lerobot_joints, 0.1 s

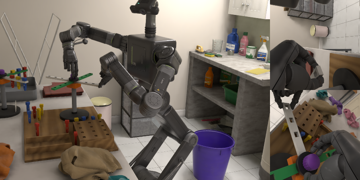R joints 111 51 -103 108 119 -56 -29, 422 -129 1067, -1 -1 -100, 20 98 -1, 43, tips 15 18 124, 24 76 126, 6 76 125, -10 40 66, -22 39 59. L joints 51 33 -41 123 100 -85 -80, 320 23 1033, 33 -48 -82, 83 56 0, 8, tips 16 -31 124, 16 -63 125, 7 -45 62, -10 -43 56, -22 -42 51. Torso joints 318. Base. Camera 1043 1523 1542, -51 -81 -30, -85 52 4
{"right_j1.pos": 110.8, "right_j2.pos": 51.4, "right_j3.pos": -103.0, "right_j4.pos": 107.6, "right_j5.pos": 119.2, "right_j6.pos": -55.8, "right_j7.pos": -29.3, "right_grip.pos": 45, "right_thumb_x.pos": 14.8, "right_thumb_y.pos": 17.9, "right_thumb_z.pos": 123.9, "right_index_x.pos": 23.6, "right_index_y.pos": 76.0, "right_index_z.pos": 125.7, "right_middle_x.pos": 6.5, "right_middle_y.pos": 76.2, "right_middle_z.pos": 124.9, "right_ring_x.pos": -10.3, "right_ring_y.pos": 40.5, "right_ring_z.pos": 65.6, "right_little_x.pos": -21.8, "right_little_y.pos": 39.1, "right_little_z.pos": 59.2, "left_j1.pos": 51.5, "left_j2.pos": 33.0, "left_j3.pos": -40.9, "left_j4.pos": 122.9, "left_j5.pos": 99.9, "left_j6.pos": -84.6, "left_j7.pos": -80.4, "left_grip.pos": 9, "left_thumb_x.pos": 15.5, "left_thumb_y.pos": -31.0, "left_thumb_z.pos": 124.2, "left_index_x.pos": 15.9, "left_index_y.pos": -63.3, "left_index_z.pos": 125.5, "left_middle_x.pos": 6.7, "left_middle_y.pos": -45.1, "left_middle_z.pos": 62.3, "left_ring_x.pos": -10.0, "left_ring_y.pos": -43.3, "left_ring_z.pos": 56.1, "left_little_x.pos": -21.9, "left_little_y.pos": -41.7, "left_little_z.pos": 51.0, "t1.pos": 317.9, "forward.pos": 0.0, "left.pos": 0.0, "turn_left.pos": 0.0}

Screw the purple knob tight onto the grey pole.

{"right_j1.pos": 103.8, "right_j2.pos": 45.6, "right_j3.pos": -96.1, "right_j4.pos": 96.2, "right_j5.pos": 130.0, "right_j6.pos": -71.4, "right_j7.pos": -59.2, "right_grip.pos": 45, "right_thumb_x.pos": 14.6, "right_thumb_y.pos": 17.7, "right_thumb_z.pos": 123.9, "right_index_x.pos": 23.6, "right_index_y.pos": 75.9, "right_index_z.pos": 125.7, "right_middle_x.pos": 6.5, "right_middle_y.pos": 76.1, "right_middle_z.pos": 125.0, "right_ring_x.pos": -10.3, "right_ring_y.pos": 40.5, "right_ring_z.pos": 65.0, "right_little_x.pos": -21.3, "right_little_y.pos": 39.6, "right_little_z.pos": 58.9, "left_j1.pos": 51.4, "left_j2.pos": 33.1, "left_j3.pos": -40.9, "left_j4.pos": 122.9, "left_j5.pos": 99.8, "left_j6.pos": -84.6, "left_j7.pos": -80.6, "left_grip.pos": 0, "left_thumb_x.pos": 16.3, "left_thumb_y.pos": -42.3, "left_thumb_z.pos": 121.2, "left_index_x.pos": 17.4, "left_index_y.pos": -52.1, "left_index_z.pos": 122.3, "left_middle_x.pos": 6.7, "left_middle_y.pos": -45.1, "left_middle_z.pos": 62.2, "left_ring_x.pos": -10.1, "left_ring_y.pos": -43.6, "left_ring_z.pos": 56.1, "left_little_x.pos": -21.5, "left_little_y.pos": -41.7, "left_little_z.pos": 50.9, "t1.pos": 318.7, "forward.pos": 0.0, "left.pos": -0.1, "turn_left.pos": 0.0}
